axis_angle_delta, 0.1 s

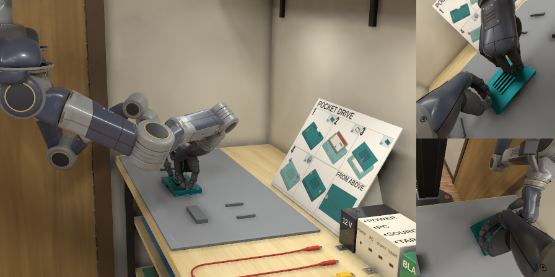R 504 -11 39, 0 0 -100, -59 81 0, 5, tips 15 33 124, 24 53 125, 6 54 124, -10 40 64, -21 40 57. L 495 109 39, 0 0 -100, -97 23 0, 5, tips 15 -38 124, 24 -58 125, 5 -57 125, -10 -40 63, -21 -40 57. Base. Camera 110 -1536 575, 28 93 -25, 96 -29 0

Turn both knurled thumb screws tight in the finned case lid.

right position: 0.0 0.0 -0.2; rotation: -0.03 -0.01 -1.00 22.5; gripper: 0.0; thumb: 0.2 1.6 -0.5; index: -0.2 -0.9 -0.4; middle: 0.0 -0.8 -0.4; ring: 0.0 0.0 -0.2; little: 0.1 -0.1 -0.1
left position: 0.1 0.0 -0.1; rotation: 0.00 0.00 -1.00 22.5; gripper: 0.0; thumb: 0.1 -1.7 -0.6; index: -0.2 0.8 -0.3; middle: 0.0 0.9 -0.4; ring: 0.0 0.0 -0.2; little: 0.0 -0.1 -0.1
base: 0.0 0.0 0.0
